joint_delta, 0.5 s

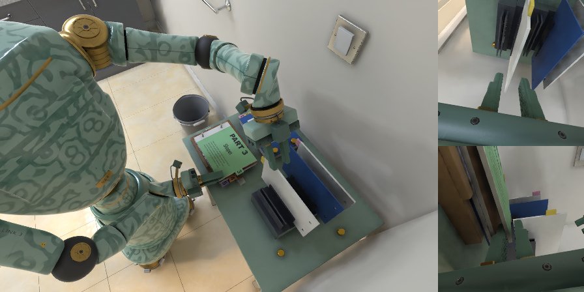R joints 57 -7 -121 69 -37 -71 -127, 434 202 53, 72 69 2, -8 5 100, 12. L joints 70 42 -47 94 98 -101 38, 601 227 260, 43 -28 -86, 54 84 0, 26. Torso joints 343. Base. Camera 637 -45 750, -32 42 -85, 87 49 -8

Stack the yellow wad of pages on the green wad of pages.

R524522498490480526532499 L513470496457482506481500 B500500500
